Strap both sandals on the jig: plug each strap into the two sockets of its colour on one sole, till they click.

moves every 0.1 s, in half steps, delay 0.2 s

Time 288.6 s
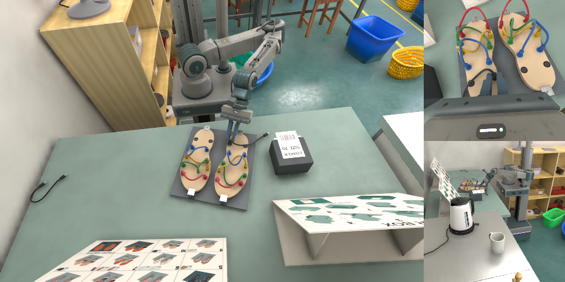C555 R506667364473574438408499539010e561626478

R500516500
R500518500e502516496
R500520500
R500522500
R500522500
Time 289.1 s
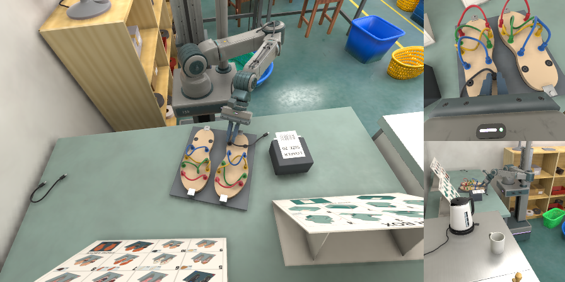C555 R506669364473573437408500539010e561628479

R500528500504500498500
R500532500
R500538502
R500502498502500500500
hold
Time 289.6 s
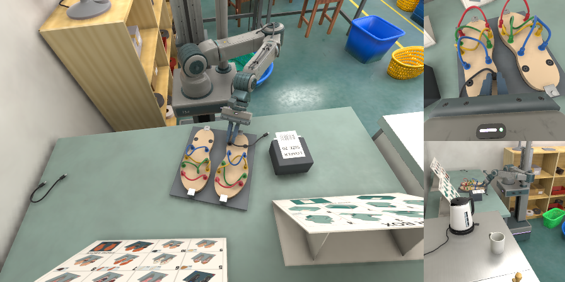C555 R505669364473571435408501539010e561631480

hold
hold
hold
hold
R502502498500500500512
hold
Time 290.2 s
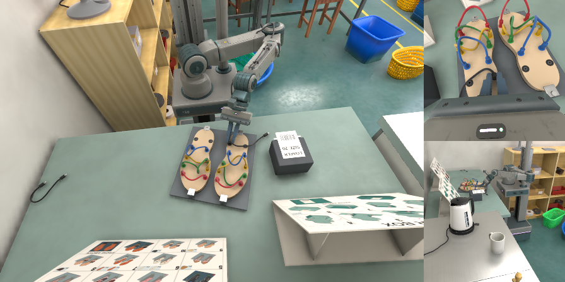C555 R505669364473571435408500539010e561630480

hold
hold
R500496502
R500490506
R505482510502500500500
R513474515508504497500
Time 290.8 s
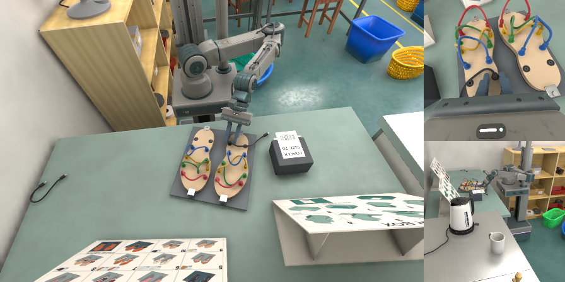C555 R506669363473571435408500539022e561630480

R521472517514510493503
R529478516525516488500e501456480
R535490512535524482500e505448452
R539496508541528477500e506440431
R541502507542530473504
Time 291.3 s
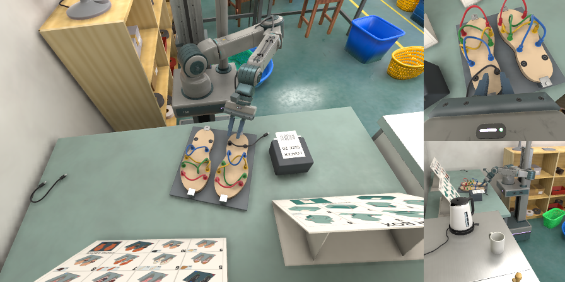C555 R510664367473578444410500544025e560623481

R541502509542530469500
R543502509542530467500
R543500507540530463500
R543500507538530461505e483444421
R543500507534532462500
